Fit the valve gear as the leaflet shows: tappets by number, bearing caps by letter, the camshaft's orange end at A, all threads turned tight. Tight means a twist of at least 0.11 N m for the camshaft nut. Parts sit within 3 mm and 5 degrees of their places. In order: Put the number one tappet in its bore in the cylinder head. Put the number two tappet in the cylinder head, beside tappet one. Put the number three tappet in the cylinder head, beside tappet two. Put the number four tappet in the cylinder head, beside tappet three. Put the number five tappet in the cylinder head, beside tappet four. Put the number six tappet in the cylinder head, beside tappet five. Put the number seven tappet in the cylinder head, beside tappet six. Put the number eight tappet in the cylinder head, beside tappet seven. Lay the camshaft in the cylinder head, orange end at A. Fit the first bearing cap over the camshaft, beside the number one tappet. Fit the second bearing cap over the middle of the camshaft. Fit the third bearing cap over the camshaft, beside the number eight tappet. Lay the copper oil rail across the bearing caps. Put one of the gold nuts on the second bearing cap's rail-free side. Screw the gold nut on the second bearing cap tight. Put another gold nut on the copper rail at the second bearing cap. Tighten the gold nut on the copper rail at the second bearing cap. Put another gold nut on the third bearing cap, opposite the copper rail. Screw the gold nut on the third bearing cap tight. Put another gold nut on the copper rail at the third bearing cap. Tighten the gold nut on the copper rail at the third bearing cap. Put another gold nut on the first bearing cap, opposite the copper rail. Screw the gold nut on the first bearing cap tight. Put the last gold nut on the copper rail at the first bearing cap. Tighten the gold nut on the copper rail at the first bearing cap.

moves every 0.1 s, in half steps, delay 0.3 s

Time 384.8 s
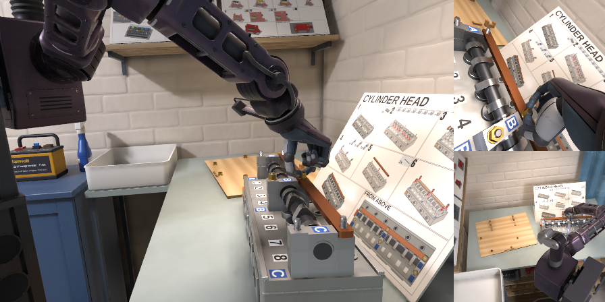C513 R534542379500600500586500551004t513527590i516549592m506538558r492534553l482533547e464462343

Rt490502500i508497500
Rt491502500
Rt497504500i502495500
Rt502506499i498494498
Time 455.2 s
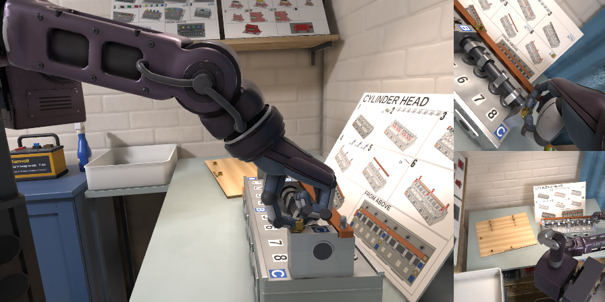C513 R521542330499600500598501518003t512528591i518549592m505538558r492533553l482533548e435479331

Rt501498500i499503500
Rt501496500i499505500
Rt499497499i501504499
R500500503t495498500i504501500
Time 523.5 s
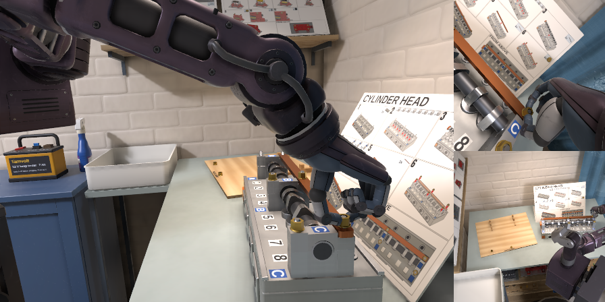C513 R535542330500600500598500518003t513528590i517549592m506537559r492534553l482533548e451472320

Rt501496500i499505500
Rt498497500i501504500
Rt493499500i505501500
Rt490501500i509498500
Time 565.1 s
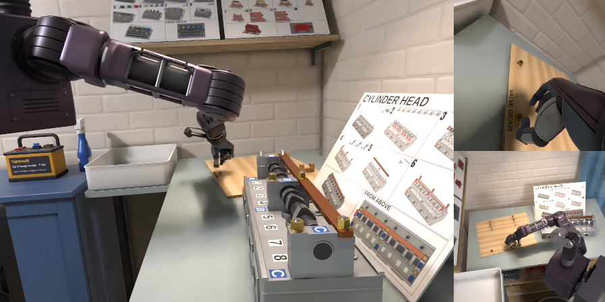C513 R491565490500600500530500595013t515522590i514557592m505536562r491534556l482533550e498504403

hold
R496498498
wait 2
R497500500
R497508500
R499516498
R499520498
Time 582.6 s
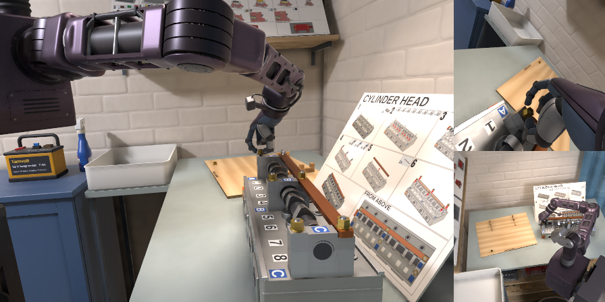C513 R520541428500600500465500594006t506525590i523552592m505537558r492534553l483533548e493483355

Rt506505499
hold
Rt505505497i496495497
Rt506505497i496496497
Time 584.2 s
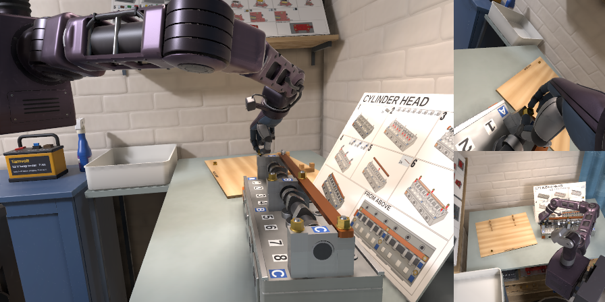C513 R520542428500600500465500594008t516525590i515553591m505537558r492534553l483533548e493483355

Rt499505500i500494500
Rt504507499i496492498
Rt505508498i495491497
Rt506505499i497495498
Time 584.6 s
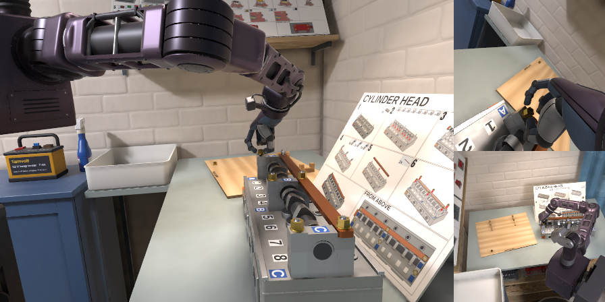C513 R520542428500600500465500594005t505526590i524551592m505537558r492534553l483533548e493483355

hold
Rt506505498i496496497
Rt506505497
Rt506505497i496495497
Rt505505497i497495497
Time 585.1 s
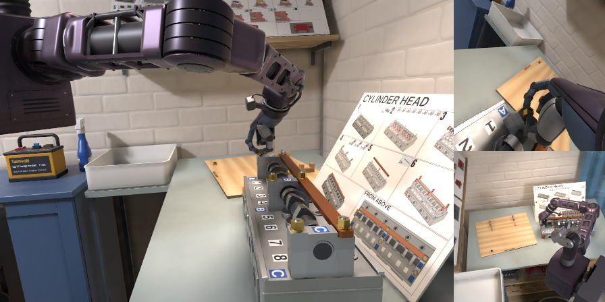C513 R520541428500600500465500594000t508529591i522546592m505537558r492534553l483533548e493483355

Rt505506497i497495497
hold
hold
Rt500498499i499502499
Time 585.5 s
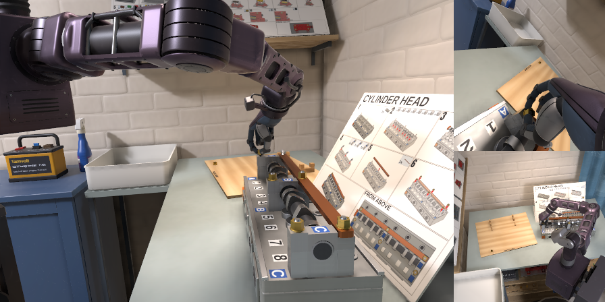C513 R519541427500600500464500593002t513528591i518548592m505537558r492534553l483533548e493483355

Rt499497499i499505499
Rt498496499
Rt496498500i503503500
Rt492500500i507500500
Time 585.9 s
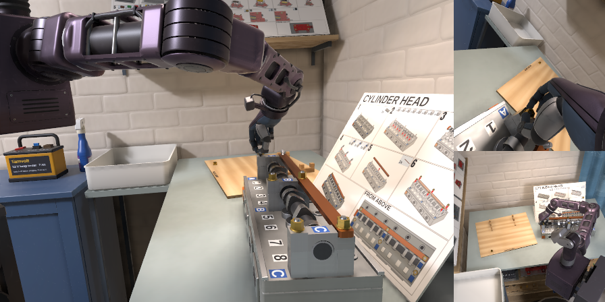C513 R519541428500600500464500593003t517528590i516549592m505537558r492534553l483533548e493483355

Rt490501500i509497500
Rt492502500i507496500
Rt497504500i502495499
Rt502507499i497493498
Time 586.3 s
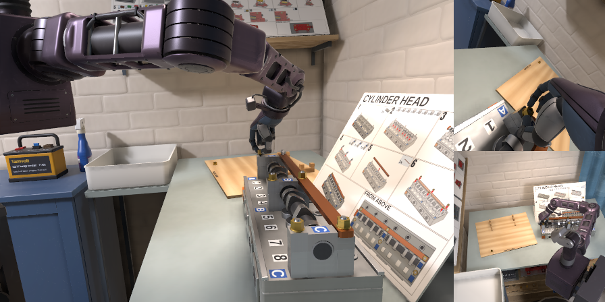C513 R520542428500600500465500594008t513525590i518553592m505537558r492534553l483533548e493483355

Rt505508499i495492498
Rt506506499
Ri497495498
Rt506505498i497495497
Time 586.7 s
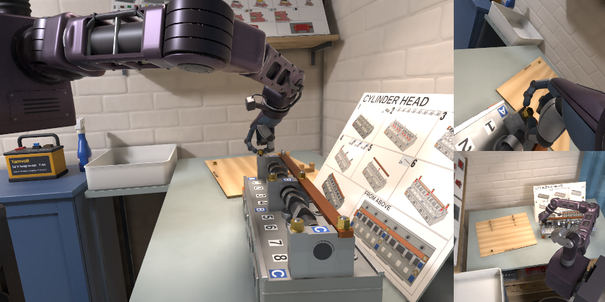C513 R520542428500600500465500594001t506529590i523548591m505537558r492534553l483533548e493483355

hold
Rt506504497i496495497
Rt507505497
Ri496495497
Rt506506497
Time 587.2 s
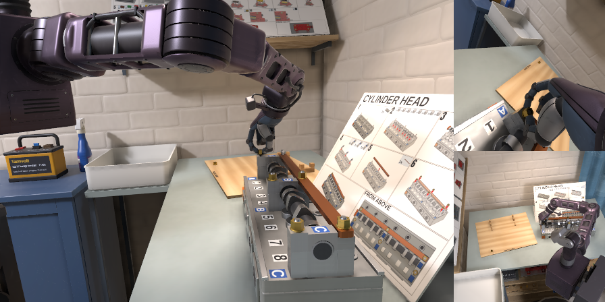C513 R520541428500600500465500594000t509529591i521547592m505537558r492534553l483533548e493483355

Rt505506497
Rt502499499i499501499
Rt502498499i499503499
Rt501497500i499505500
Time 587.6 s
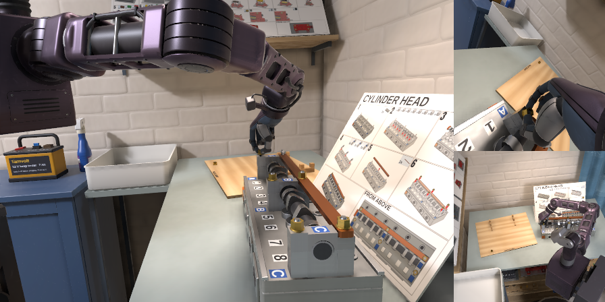C513 R520541428500600500465500594003t513527591i516549592m505537558r492534553l483533548e493483355

Rt499498500i502503500
Rt494499500i505501500
Rt491501500i509498500
Rt490502500i508497500
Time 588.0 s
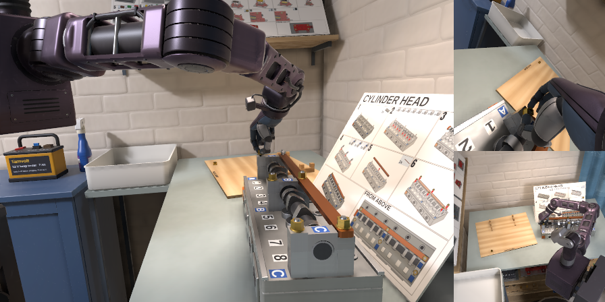C513 R520542428500600500465500594006t516526590i515552592m505537558r492534553l483533548e493483355

Rt494503500i504496500
Rt500506500i499494499
Rt505508499i496492498
Rt506508498i495492497
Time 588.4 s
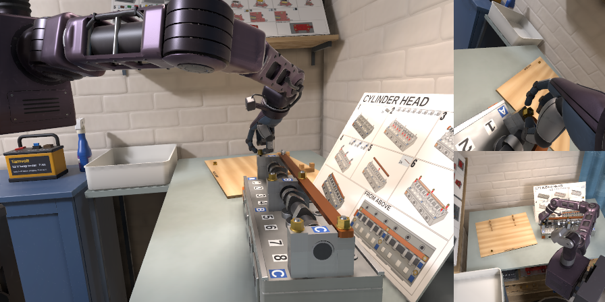C513 R520542428500600500465500594006t507525590i523551592m505537558r492534553l483533548e493483355

Rt506505498i497495498
Ri497495497
Rt507504497i497495497
Ri496495497
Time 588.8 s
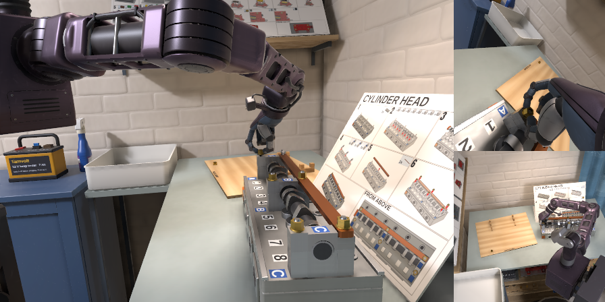C513 R520541428500600500465500594000t506530590i522546592m505537558r492534553l483533548e493483355

Rt507505497i496496497
Ri496495497
Rt506506497i497495497
hold
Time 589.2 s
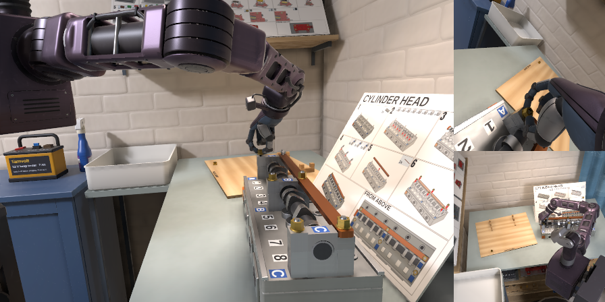C513 R520541428500600500465500594002t509528591i521547592m505537558r492534553l483533548e493483355

hold
Rt501499499i499502499
Rt501497499i499505499
Rt500497500i500505500
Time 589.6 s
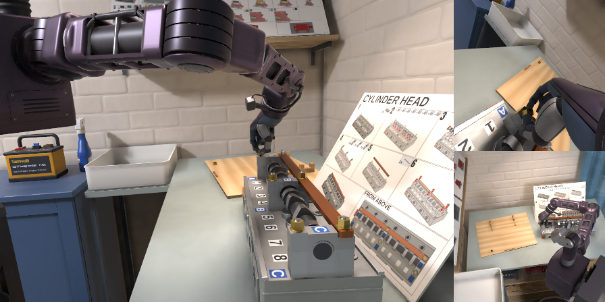C513 R520542428500600500465500594003t514527590i516549592m505537558r492534553l483533548e493483355

Rt497498500i504503500
Rt492500500i507499500
Rt490502500i509497500
Rt493503500i506496500
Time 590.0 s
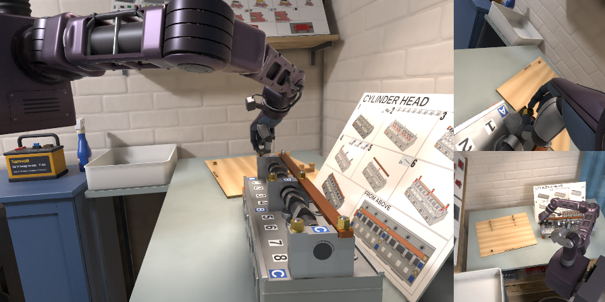C513 R520542428500600500465500594007t515525590i515553592m505537558r492534553l483533548e493483355

Rt498505500i501494499
Rt503507499i497492498
Rt505508498i495492497
Rt506505499
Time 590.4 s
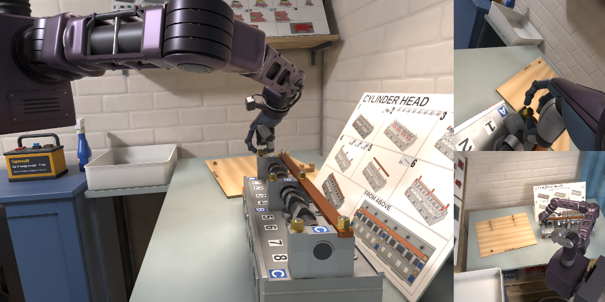C513 R520542428500600500465500594005t506526590i524551592m505537558r492534553l483533548e493483355

hold
Rt506505498
Rt506505497i496495497
Rt506505497
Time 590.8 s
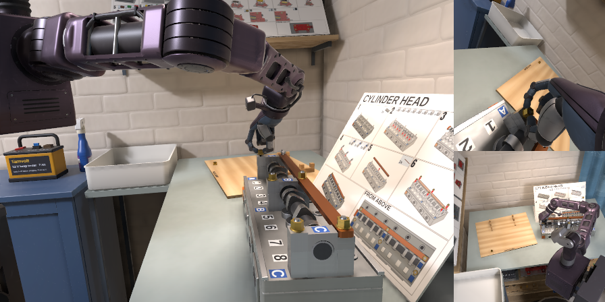C513 R520541428500600500465500594000t507529590i522546591m505537558r492534553l483533548e493483355

Rt507505497i496495497
Ri497495497
Rt505507497
hold
